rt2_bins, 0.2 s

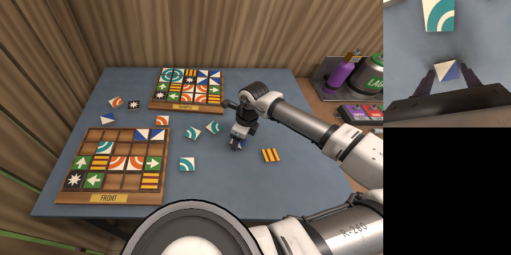R 636 -174 18, 1 -1 -100, 85 -53 2, 64. Base. Head 0 52. Camera 245 0 595, 62 0 -79, 0 -100 0

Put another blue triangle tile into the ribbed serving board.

0 128 128 128 128 128 128 199 128 128 128 128 128
